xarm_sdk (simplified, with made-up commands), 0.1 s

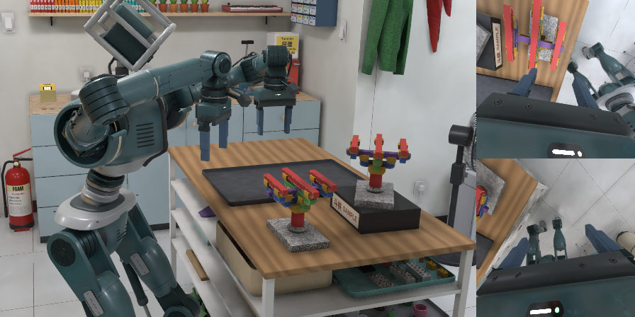R 378 -175 1143, 0 0 -100, 0 -100 0, 110. L 447 115 1131, 0 0 -100, -79 -61 0, 70. Base. Camera 885 -1493 1551, -31 91 -29, 95 33 2
right.set_servo_cartesian([377.9, -175.0, 1142.7, -180.0, 0.0, 0.0])
right.set_gripper_position(850)
left.set_servo_cartesian([446.7, 115.1, 1131.1, 180.0, -0.2, -52.7])
left.set_gripper_position(544)
base.move(0.0, 0.0, 0.0)

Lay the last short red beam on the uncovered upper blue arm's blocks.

finish()
